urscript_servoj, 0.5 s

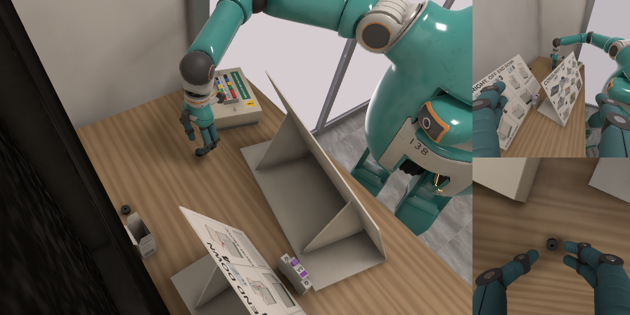R joints 6 87 -1 102 85 -82 -65, 353 -521 52, 1 0 -100, 19 98 1, 35, tips 0 -27 144, 12 25 145, -12 25 145. L joints 69 49 -4 93 -60 91 -123, 452 117 413, -9 -91 -40, -100 10 0, 126, tips 0 75 145, 12 -74 147, -12 -74 147. Torso joints 469. Base. Camera 818 -150 739, -55 -30 -78, -55 83 7
servoj([0.0971, 1.5232, -0.0225, 1.7808, 1.4917, -1.4365, -1.1375]) # right
rq_move(185) # right
set_thumb([0.000, -0.027, 0.144]) # right
set_index([0.012, 0.025, 0.145]) # right
set_middle([-0.012, 0.025, 0.145]) # right
servoj([1.2057, 0.8577, -0.0738, 1.6231, -1.0475, 1.5951, -2.1518]) # left
rq_move(0) # left
set_thumb([0.000, 0.075, 0.145]) # left
set_index([0.012, -0.074, 0.147]) # left
set_middle([-0.012, -0.074, 0.147]) # left
set_torso([0.469])
set_base([0.000, 0.000, 0.0000])

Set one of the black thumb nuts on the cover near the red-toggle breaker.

servoj([0.1199, 1.4658, -0.0908, 1.7574, 1.4271, -1.4001, -1.1444]) # right
rq_move(166) # right
set_thumb([0.000, -0.031, 0.145]) # right
set_index([0.012, 0.030, 0.146]) # right
set_middle([-0.012, 0.030, 0.146]) # right
set_base([0.000, 0.000, 0.0002])
